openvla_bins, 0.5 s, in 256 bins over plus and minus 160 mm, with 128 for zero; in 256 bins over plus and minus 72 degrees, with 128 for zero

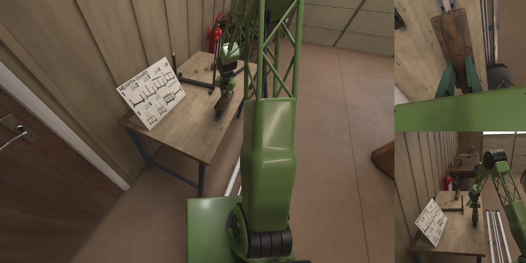R 180 -225 987, 11 56 82, 89 32 -34, 21. Base. Camera 1488, 0 -62 -78

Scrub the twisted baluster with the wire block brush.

151 93 156 128 128 128 0 128 128 128
